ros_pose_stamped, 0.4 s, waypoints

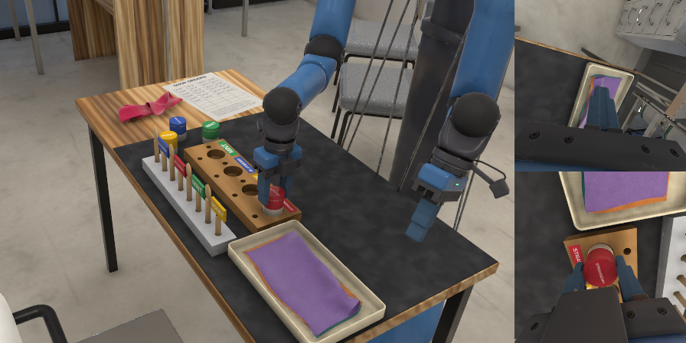R 465 44 74, 0 0 -100, 100 -4 0, 47. L 412 384 188, 40 6 -91, 90 12 41, 0. Base. Camera 1084 809 790, -50 -67 -56, -82 57 6
right_pose: {position: {x: 0.4648, y: 0.0442, z: 0.0736}, orientation: {x: 0.720, y: 0.694, z: 0.000, w: 0.001}}
right_gripper: {position: 0.0465}
left_pose: {position: {x: 0.4118, y: 0.3840, z: 0.1881}, orientation: {x: 0.644, y: 0.736, z: 0.158, w: 0.137}}
left_gripper: {position: 0.0000}
base: {forward: 0.0000, left: 0.0000, turn_left: 0.000}

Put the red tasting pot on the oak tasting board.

right_pose: {position: {x: 0.4655, y: 0.0446, z: 0.0654}, orientation: {x: 0.720, y: 0.694, z: 0.001, w: 0.001}}
right_gripper: {position: 0.0421}
left_pose: {position: {x: 0.4117, y: 0.3839, z: 0.1882}, orientation: {x: 0.644, y: 0.736, z: 0.158, w: 0.137}}
base: {forward: -0.0001, left: 0.0001, turn_left: 0.000}
